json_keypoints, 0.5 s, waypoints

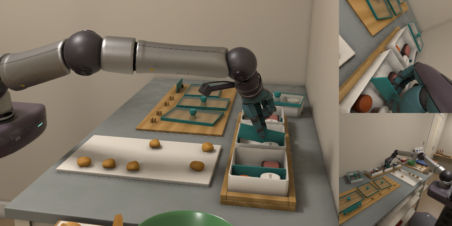R 782 107 925, 36 3 -93, -5 100 1, 13, tips 15 33 124, 24 60 125, 6 61 125, -10 40 66, -21 39 60. Base. Camera 800 -1045 1322, -21 93 -30, 97 22 0
{"arm": {"points": [738.8, 103.4, 1036.5, 782.8, 90.3, 924.4, 781.1, 122.9, 924.7], "thumb": [14.8, 32.9, 124.3], "index": [23.9, 60.3, 124.9], "middle": [6.5, 60.7, 124.9], "ring": [-9.8, 40.0, 65.9], "little": [-21.0, 38.8, 59.7]}, "base": [0.0, 0.0, 0.000]}

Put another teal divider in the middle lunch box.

{"arm": {"points": [741.7, 103.5, 1040.0, 783.0, 94.2, 927.0, 781.6, 118.6, 927.2], "thumb": [14.8, 37.9, 124.3], "index": [23.9, 56.3, 124.9], "middle": [6.5, 56.7, 124.9], "ring": [-9.8, 39.9, 65.7], "little": [-21.2, 39.3, 59.3]}, "base": [0.0, 0.2, 0.000]}
